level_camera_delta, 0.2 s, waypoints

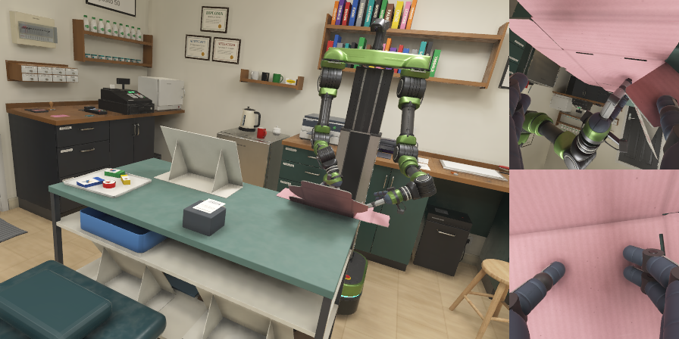R 410 556 1425, -23 92 -33, -89 -6 46, 60, tips 0 -39 146, 12 37 147, -12 38 147. L 598 502 1355, -54 54 64, -68 17 -71, 126, tips 0 76 145, 12 -74 147, -12 -74 147. Base. Camera 1439, 4 29 96, 99 -12 0

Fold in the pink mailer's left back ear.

R502515504504499501516t500485501i500500500m500502500 L451510527502501501500t500499500 B500500500
